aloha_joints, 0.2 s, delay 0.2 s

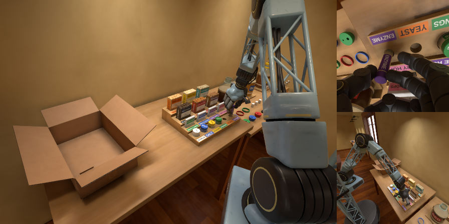R joints 64 38 -17 104 32 25 -147, 233 -719 100, 11 -27 -96, 74 67 -11, 15, tips 0 -41 176, 30 17 180, 0 -2 165, -30 -25 119. Torso joints 503. Base. Camera 231 338 667, 32 -78 -54, -91 -40 5
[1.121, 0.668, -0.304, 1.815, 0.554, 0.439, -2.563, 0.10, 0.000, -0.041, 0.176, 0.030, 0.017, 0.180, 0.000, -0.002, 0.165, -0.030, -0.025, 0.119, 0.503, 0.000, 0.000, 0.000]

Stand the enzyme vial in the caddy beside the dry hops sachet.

[1.131, 0.675, -0.291, 1.822, 0.559, 0.421, -2.571, 0.00, 0.000, -0.031, 0.174, 0.030, 0.017, 0.180, 0.000, -0.012, 0.159, -0.030, -0.025, 0.119, 0.503, 0.000, 0.000, 0.000]
